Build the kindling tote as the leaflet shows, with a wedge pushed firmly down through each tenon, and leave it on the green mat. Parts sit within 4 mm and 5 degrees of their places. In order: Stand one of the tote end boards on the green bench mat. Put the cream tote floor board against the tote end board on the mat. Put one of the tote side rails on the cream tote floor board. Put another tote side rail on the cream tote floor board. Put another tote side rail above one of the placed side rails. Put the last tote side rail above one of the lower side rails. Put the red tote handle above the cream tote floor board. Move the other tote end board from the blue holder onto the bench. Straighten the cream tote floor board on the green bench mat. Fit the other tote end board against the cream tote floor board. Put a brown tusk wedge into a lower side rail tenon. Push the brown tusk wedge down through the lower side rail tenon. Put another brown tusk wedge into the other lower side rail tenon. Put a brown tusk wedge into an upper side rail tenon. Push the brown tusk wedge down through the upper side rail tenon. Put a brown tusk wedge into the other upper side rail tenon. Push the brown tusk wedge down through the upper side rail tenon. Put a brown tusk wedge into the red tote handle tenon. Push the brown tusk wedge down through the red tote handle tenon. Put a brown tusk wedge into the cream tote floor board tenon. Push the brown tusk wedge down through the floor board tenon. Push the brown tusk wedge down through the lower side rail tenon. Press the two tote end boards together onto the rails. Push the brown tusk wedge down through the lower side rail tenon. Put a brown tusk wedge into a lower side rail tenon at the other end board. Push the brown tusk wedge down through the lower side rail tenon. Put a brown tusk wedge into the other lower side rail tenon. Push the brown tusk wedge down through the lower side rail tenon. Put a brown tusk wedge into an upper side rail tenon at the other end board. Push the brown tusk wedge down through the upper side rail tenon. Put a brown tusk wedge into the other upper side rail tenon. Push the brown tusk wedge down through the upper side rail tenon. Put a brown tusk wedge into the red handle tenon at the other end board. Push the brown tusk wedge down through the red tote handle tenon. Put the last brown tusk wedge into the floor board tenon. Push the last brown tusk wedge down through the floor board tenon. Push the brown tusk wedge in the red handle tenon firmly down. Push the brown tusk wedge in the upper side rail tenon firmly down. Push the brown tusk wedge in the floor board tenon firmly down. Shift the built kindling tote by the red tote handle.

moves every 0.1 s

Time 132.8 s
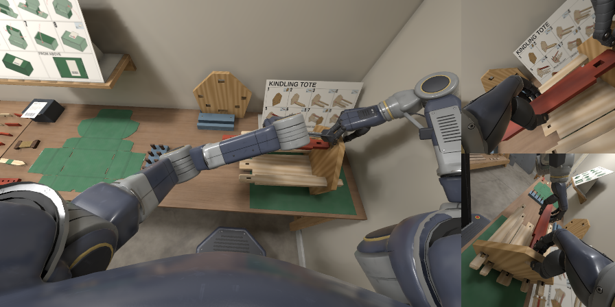C561 R591619329497600500401497510012t515532624i525559625m507560625r490542556l478542551e619587257 L540625333501600503488503401036t516481624i521430625m504430625r488431622l473435610e464606300 E504560

L501498500498500500500
L502498500498500500500
L503498500498500500500
L504498500
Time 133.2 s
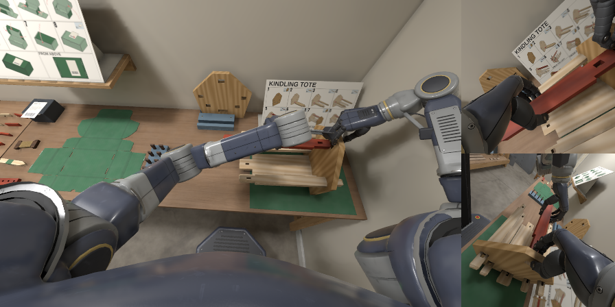C561 R591619329497600500401497510012t515532624i525559625m507560625r490542556l478542551e619587257 L541625333501600500488501401036t516481624i521430625m504430625r488431622l473435610e466605301 E504560

L505498499
L506499499
L507499499
L505499499
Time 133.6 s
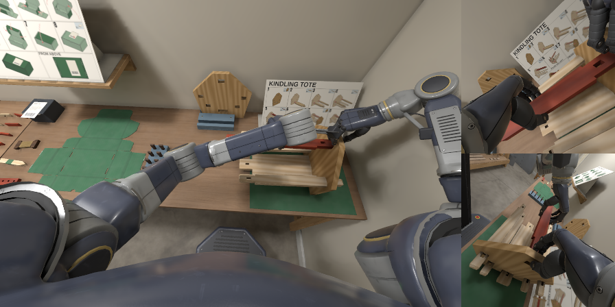C561 R591619329497600500401497510012t515532624i525559625m507560625r490542556l478542551e619587257 L544624333501600500488500401036t516481624i521430625m504430625r488431622l473435610e468604301 E504560

L503499499
hold
hold
hold
L501499499
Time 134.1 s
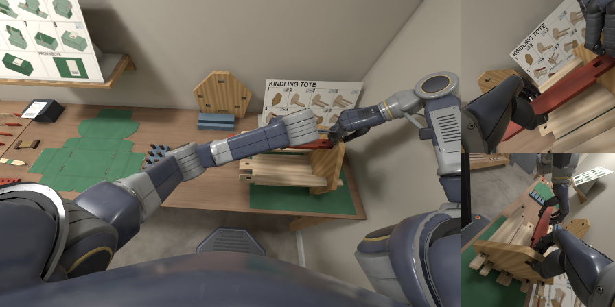C561 R591619329497600500401497510012t515532624i525559625m507560625r490542556l478542551e619587257 L545624333501600500488500401036t516481624i521430625m504430625r488431622l473435610e469604301 E504560

L503499499
L507499499
L512499498
L517499498
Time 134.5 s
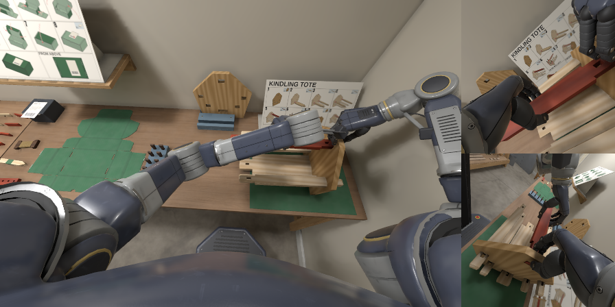C561 R591619329497600500401497510012t515532624i525559625m507560625r490542556l478542551e619587257 L548624333501600500488500401036t516481624i521430625m504430625r488431622l473435610e472602301 E504560

L519499498
L519499498501500500500
L516499498
L510500499500500498500
